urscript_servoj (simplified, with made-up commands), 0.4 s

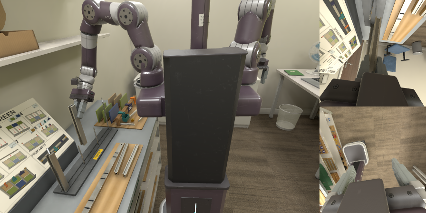R joints 35 17 16 126 0 21 -36, 296 -355 333, 0 0 -100, 0 -100 0, 94. L joints 72 15 55 92 114 -49 155, 6 522 299, -68 13 -72, -20 -98 1, 19. Torso joints 909. Base. Camera -644 83 683, 88 8 -47, 6 -100 -5
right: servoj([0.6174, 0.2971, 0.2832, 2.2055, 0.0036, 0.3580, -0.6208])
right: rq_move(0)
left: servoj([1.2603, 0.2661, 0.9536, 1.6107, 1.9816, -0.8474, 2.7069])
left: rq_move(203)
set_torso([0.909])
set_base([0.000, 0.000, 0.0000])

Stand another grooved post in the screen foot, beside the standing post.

right: servoj([0.6175, 0.2997, 0.2750, 2.2098, 0.0012, 0.3588, -0.6187])
left: servoj([1.3036, 0.4004, 0.8868, 1.4675, 2.0671, -0.8930, 2.6370])
left: rq_move(255)
set_torso([0.908])
set_base([0.000, 0.000, 0.0002])
